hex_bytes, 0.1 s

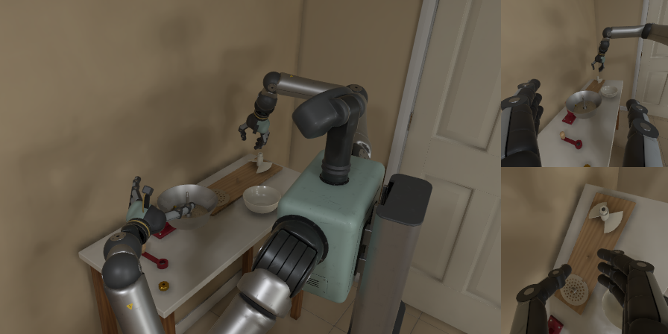R 32 789 1618, -21 90 39, 95 28 -14, 40, tips 0 -29 145, 23 28 146, 0 28 147, -23 28 146. L -201 632 945, 18 7 98, 96 21 -19, 126, tips 0 76 145, 23 -74 147, 0 -74 147, -23 -74 147. Base. Camera 1010, 2 49 87, 100 -4 0

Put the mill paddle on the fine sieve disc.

89187E8D379D81D72FAF7800800800800800800800800800800800800800800800800800800000800800800800800800800800800800800800800800800
